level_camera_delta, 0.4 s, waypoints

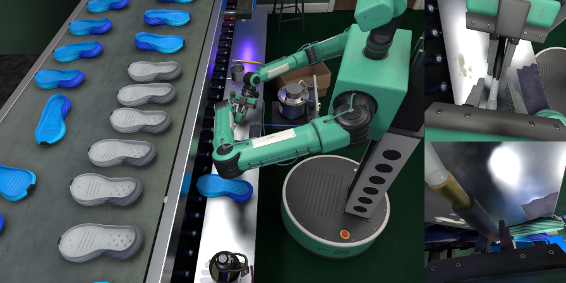R 11 1190 1062, -36 69 -63, 86 -1 -50, 15. L -7 1164 1031, 23 88 41, 87 1 -49, 40. Base. Camera 1920, -8 78 62, 99 11 0

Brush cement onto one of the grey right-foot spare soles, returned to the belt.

R510489518501499502485 L492450453518491492500 B500500500
